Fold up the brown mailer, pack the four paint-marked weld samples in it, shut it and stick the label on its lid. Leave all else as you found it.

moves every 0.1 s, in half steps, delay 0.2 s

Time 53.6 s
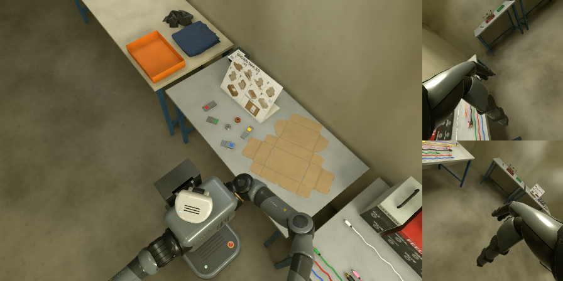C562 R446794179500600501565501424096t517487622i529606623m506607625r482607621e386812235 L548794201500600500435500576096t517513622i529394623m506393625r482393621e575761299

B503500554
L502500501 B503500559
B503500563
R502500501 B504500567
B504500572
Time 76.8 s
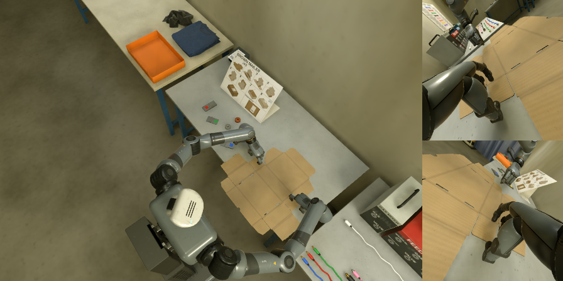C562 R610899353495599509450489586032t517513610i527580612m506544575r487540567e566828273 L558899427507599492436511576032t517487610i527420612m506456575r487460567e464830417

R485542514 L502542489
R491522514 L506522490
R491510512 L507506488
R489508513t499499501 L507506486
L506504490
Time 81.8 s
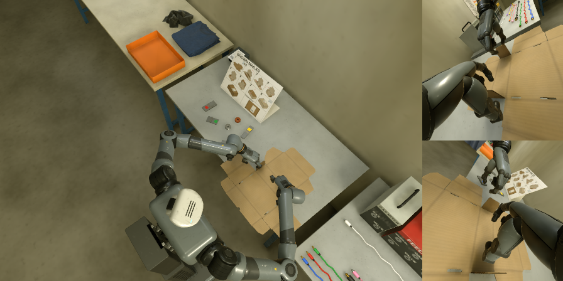C562 R576884374499600505463495593032t517513610i527580612m506544575r487540567e567827266 L544883409512599496407512535032t517487610i527420612m506456575r487460567e426825424

R488584501 L399528456502494508500
R496572499e489520513 L401530453501496506500
R500556498e492514510 L401530453501496504500
R502538500 L401530453501496504500
R500526498500500498500 L401532453499496506500e434466474
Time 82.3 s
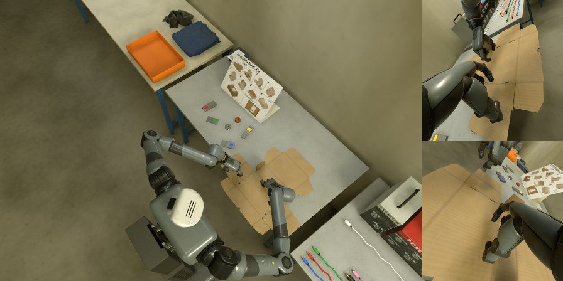C562 R571903374499600500457500591032t517513610i527580612m506544575r487540567e563833271 L516890398505600499405506530032t517487610i527420612m506456575r487460567e403819419

R500510500 L403532453e440462473
L405534452501498504500e440472465
L411536451501496504500
Rt500500501 L422542448501496504500
Ri500501502 L448554444501498504500
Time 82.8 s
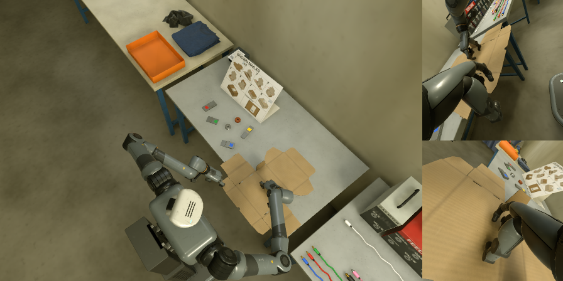C562 R571906374500600500457500590032t517513610i527579611m506544575r487540567e563834271 L489899385502600500404502527032t517487610i527420612m506456575r487460567e386812410

Rt500499501 L472568441
Ri500502502 L493580436
R501510498 L502576440
L506544464
L504514489
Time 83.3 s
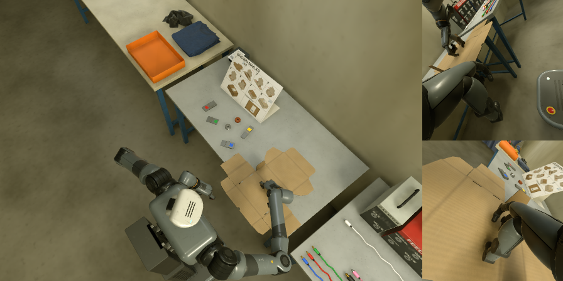C562 R571906375500600500457500590032t517513610i527579611m506544575r487540567e563834271 L479916369500600500403500526032t517487610i527420612m506456575r487460567e379830393

Ri500503502
L500500502
Lt501500501i500499500
Lt518493504i501489503m500500509r500501502
Ri501504502 Lt542469500i503470504m500483537r500500520
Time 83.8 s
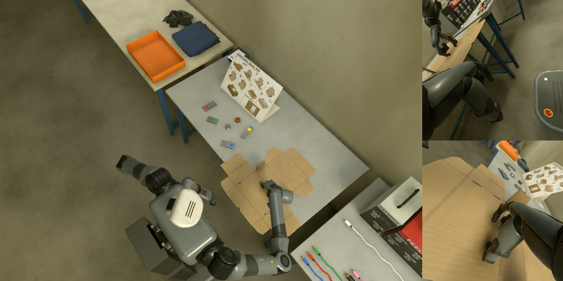C562 R571906374500600500457500590032t517513610i527579611m506544575r487540567e563834271 L479920366500600500403500526032t517487610i527420612m506456575r487460567e380832392

Lt551446486i505450492m500435548r498468549
Lt533431469i505452483m500402522r493416541
Lt500436463i503473485m500410488r491400508
Ri501505502 Li501490492r493429481
Li501495494m500483486r497472481
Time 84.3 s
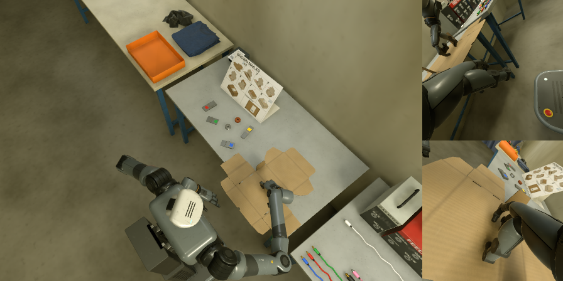C562 R571906374500600500457500590032t517513610i527579612m506544575r487540567e563834271 L480920366500600500403500526036t574416586i533363602m506365616r481386618e380832392

Lm500495495r499491491
L513502501500498500500t496498499
L545506500500496500500i500499499
Ri500505501 L566502499500494500500
Ri500506501 L551486496
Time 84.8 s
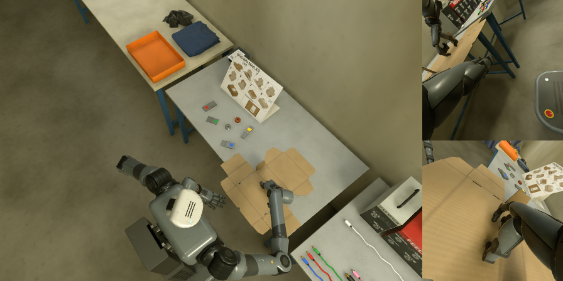C562 R571906374500600500457500590032t517513610i527579612m506544575r487540567e563834271 L484920366500600500403500524028t558397574i533358596m506347602r478356597e382835391

L525470494
L512456489
Ri500505502 L517442486
L526434490
Rt499498501 L538432495
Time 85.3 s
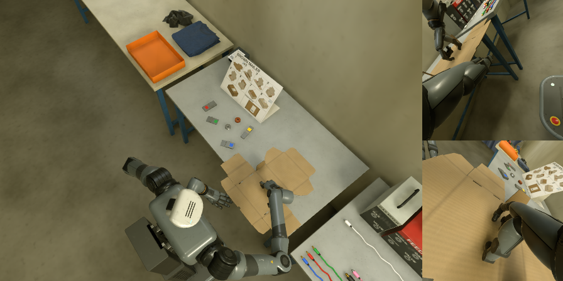C562 R571906374500600500457500590033t517513610i527580611m506544575r487540567e563834271 L491911363500600500403500523028t557397574i533357596m506347602r478358599e386839392

L550438505r500498497
L561448515
L564464528r500496495
Ri500505503 L562476537r499495494
L559492540
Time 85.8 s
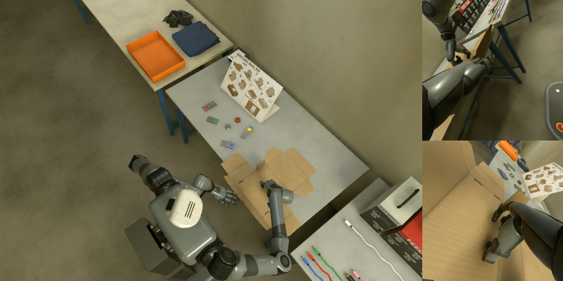C562 R571905375500600500458500591033t517513610i527580611m506544575r487540567e563834271 L503898365500600500403500523028t557397574i533357596m506347601r479360601e395843399

L556506538
R497514497498498500500 L553516535r499492492
Rt500500499 L544524531r499493493
Ri500502501 L527520520r499494493
L506502509500502500500r499495493
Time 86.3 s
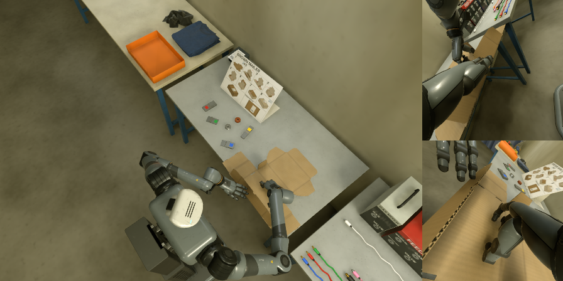C562 R571906375500600501457499590035t517512611i527582612m506544575r487540567e563834271 L516900374500600500403500523028t557397574i533357596m506347601r478355597e407846404

Rt500501500 L477466499500512500500
Ri500501501 L460440497500522502500r500497495
L465442500500526502500r500498497
R500498498i500500501 L481454508499524502500r500498497
R500458500 L500464516501522506500r500499498
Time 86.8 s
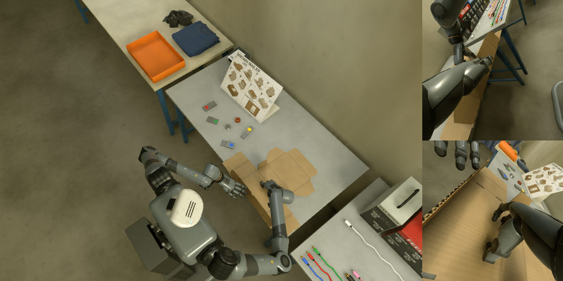C562 R571906375500600501457499590034t517513610i527582612m506544575r487540567e563834271 L511891374501600501407500536028t557397574i533357596m506347601r478353594e404836411

R511416502500500500500i500499501 L518470523504520509500r500501500
R532404495505496503500i500498499 L533476525505516513500
R553416488510490506500 L546482528508512517500r500499499
R574428483512486507500 L560490527511510520500r500499498
R583444479512484506500 L570496527514506524500
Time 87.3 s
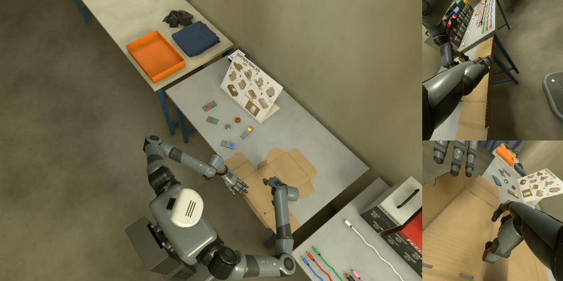C562 R577888374498600504454496589033t517513610i527580612m506544575r487540567e567828268 L516883380491599505415490551028t557397574i533357596m506347601r478356598e416830420

R583472479512486499500 L575502524517504527500
R581502479511490493500 L576508517518502527500r500501501
R579538478509494486500 L568520509515500521500
R567552480508496482500 L552532502511500514500
R538536487 L534546496506500507500
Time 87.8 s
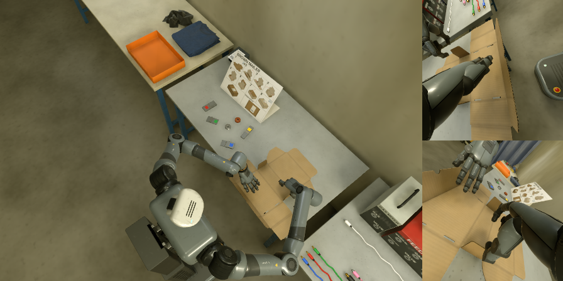C562 R599884369500599515444488582033t517513610i527580612m506544575r487540567e568825271 L535885386469593519422463551028t557397574i533358596m506347601r478356597e448832421

L521552493502500501500
L511548493
L505540495
L501532498
L500526498
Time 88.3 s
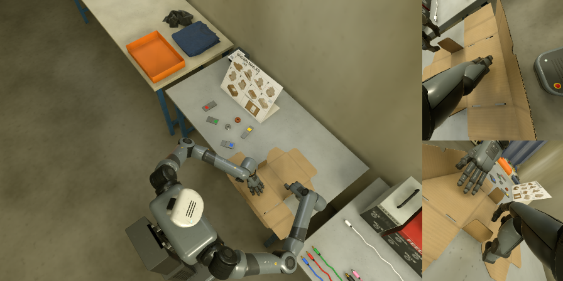C562 R604888367505598517443489582033t517513610i527580612m506544575r487540567e567827272 L540897385465591522424459550028t557397574i533358596m506347601r478356597e455836416

hold
L496514501
hold
Lm500502503
hold
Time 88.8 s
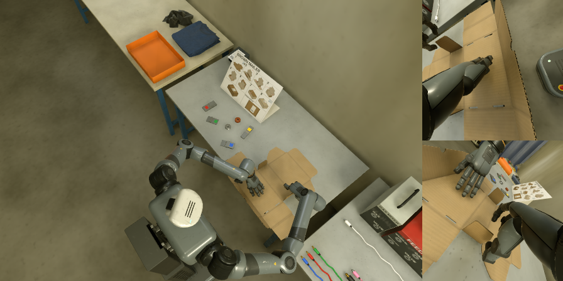C562 R604888367505598516443489582033t517513610i527580612m506544575r487540567e567827272 L540899385469593521422462550029t557397574i533358596m506346600r478356597e454837416

R504500499 L500514498m500503503
L500518498
R502502501 L498516500
hold
L498514500
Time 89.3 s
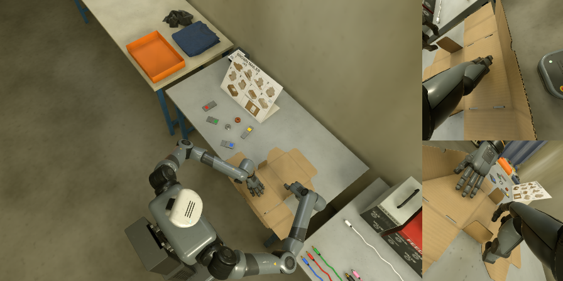C562 R604888367505598517443489582033t517513610i527580612m506544575r487540567e567827272 L541900385470593521422464550028t557397574i533358596m506347600r478356597e453838416

Lm500503503
R502502500500498500500 L496514499m500503504
R498502500500496500500 L490514494503496512500m500502503
R495502503500494500500 L485514487503494512500
R493502504500494500500 L482514484505494511500m500503504
R492500502500494500500 L482512486504496509500m500505506
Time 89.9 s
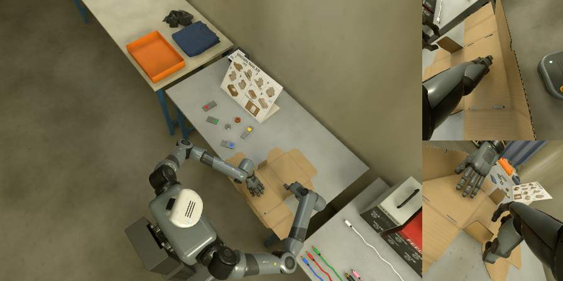C562 R603888367505598517442489581033t517513610i527580612m506544575r487540567e567827272 L540900385470593520421464549029t557397574i533358596m506346599r478356597e452838415

L486512491
Lm500507508
Lm500508509
L491510498m500508510
Lm500509510
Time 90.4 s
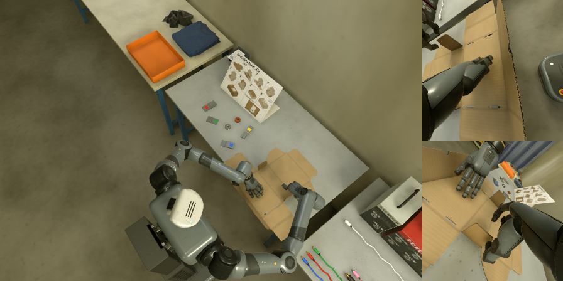C562 R602888367505598517439489579033t517513610i527580612m506544575r487540567e567827272 L538900382469593519419464545030t557397574i533358596m506344597r478356597e451839415

Lm500510511
R500500500 Lm500509510
R498500500 Lm500511512
L492512500
Lm500512512
L492512500503502512500m500512513
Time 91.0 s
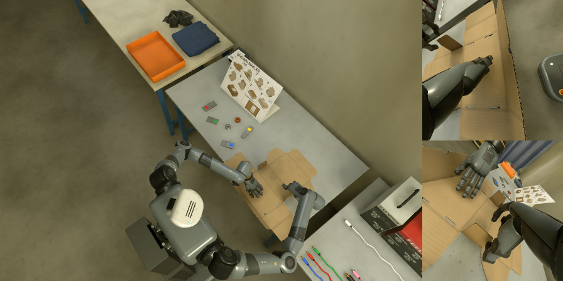C562 R602888367505598517439489579033t517513610i527580612m506544575r487540567e567827272 L538900382469593519419464546029t557397574i533358596m506345599r478356597e451839415

Rt500501499i500499499
R511512502495506497500t500505497i499495497 Lm500512513
R526530504492514494500
R524542507493514496500t500504498i499496498
R513548505t500505500i499495500 Lm500511512
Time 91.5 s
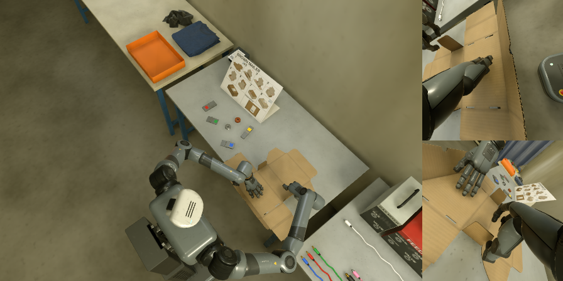C562 R604891367507599514443493582027t517516608i527576609m506544575r487540567e567827274 L539900382469593519419464546029t557397574i533358596m506346600r478356597e451839415

R505534505i499495500
Ri499495500 Lm500511511
Rt500502500i499495500 Lm500512512
R500500500t500502500i499495500
Rt500503500i499495500 Lm500512511
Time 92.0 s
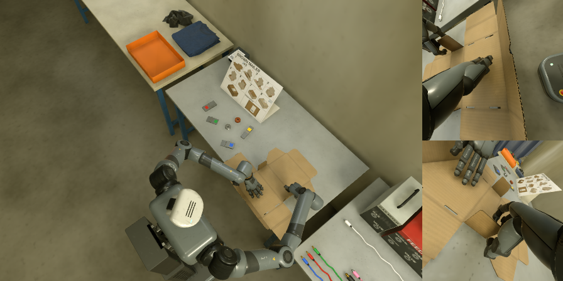C562 R606897368508599512445495583018t517522608i526569609m506544575r487540567e566829277 L539900382469593519419464546029t557397574i533358596m506346600r478356597e451839415

Rt500503500i499495500
Rt500503500i499495500 Lm500513512
Rt500503500i499495500 Lm500513512
Rt500504500i499495500 Lm500514513
Rt500504500i499495500 Lm500514513
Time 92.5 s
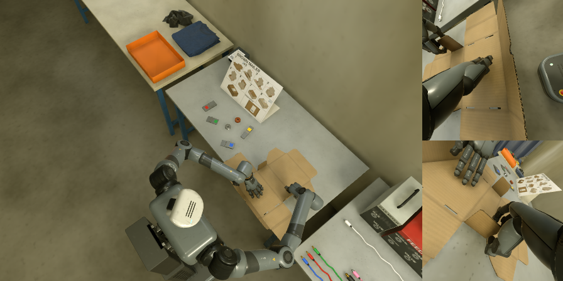C562 R606898368508599512445495583010t517526608i525561609m506544575r487540567e565829277 L539900382469593519419464546028t557397574i533358596m506347600r478356597e451839415

Rt500504500i499495500 Lm500513513
Rt500504500i499495500
Rt500504500i499495500
Rt500504500i500495500 Lm500514513
Rt500505499
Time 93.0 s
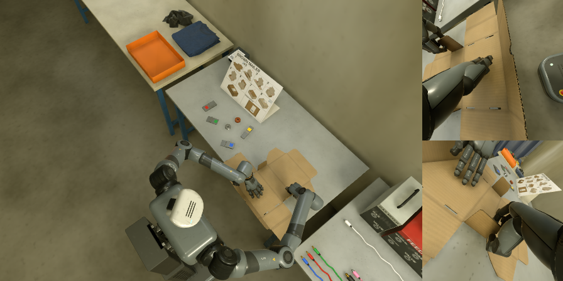C562 R606898368508599512445495583000t517532608i524553609m506544575r487540567e565829277 L539899382469593519419464546028t557397574i533358596m506347601r478356597e451839415

Rt500505499
Rt501504498i500496497r500500499
Rt502510494i499489492m500500497r500500497 Lm500514513
Rt503516491i499484487
Rt503517490i499483486m500500497r500500497
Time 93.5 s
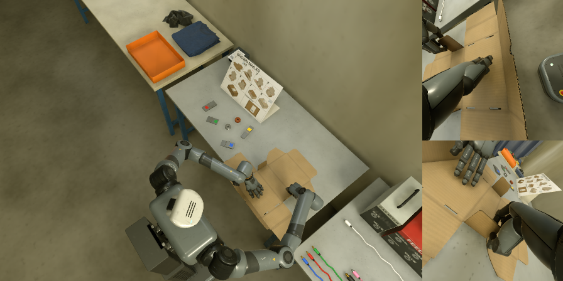C562 R606898368508599512445495584000t517535608i524551609m506544574r487540566e565829277 L539899382469593519419464546028t557397574i533358596m506348601r478356597e451839415

Rt503518490i499482486m500500497r500500497
Rm500500497r500500497
Rm500500497r500500497
R500498500501498496500m500500497r500500497e504494491
R494490501506496480500e505496462
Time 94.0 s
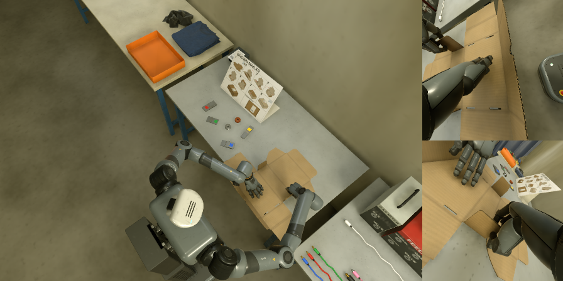C562 R606898368508599512446495584000t517536608i524551609m506544569r487540561e565829277 L539899382469593519419464546028t557397574i533358596m506347601r478356597e451839415

R486482501512494462500m500500497r500501498e502500430 Lm500514514
R475476491523496448500
R469474483534498441500m500500497r500501498 Lm500513513
R460478478537498440500
R456484479536498444500e428568410
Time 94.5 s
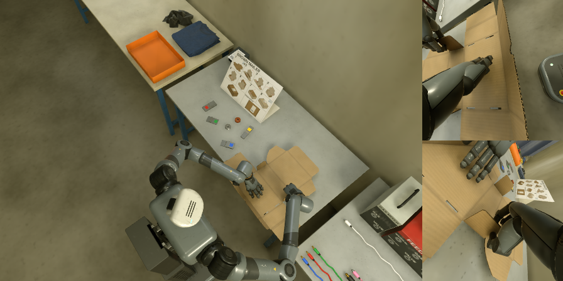C562 R602893367542587527444502583000t517535608i524550609m506544565r487541558e564830256 L539899382470593519419464546028t557397574i533358596m506347602r478356597e451839415

R452492478527498457500t503519488m500501499r500502499e412580432
R451502474515502474500
R450516472504504491500
R450528471500506500500
R454542472499506504500
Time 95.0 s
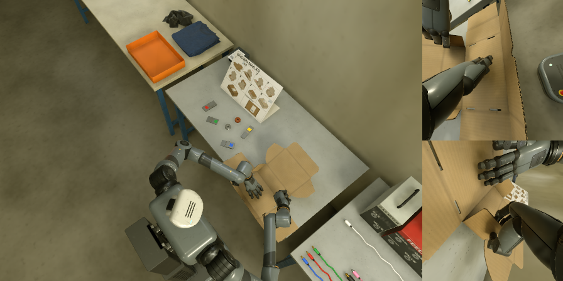C562 R592889361567561541447502585000t515535608i524550610m506545564r486543556e546846240 L538899381470594519419465547027t557397574i533358596m506349604r478356597e451839415

R459554475499504506500 Lm500511510
R471552482497502507500 Lm500510510
Lm500510509
R498532500495500503500
R502530501 Lm500510509
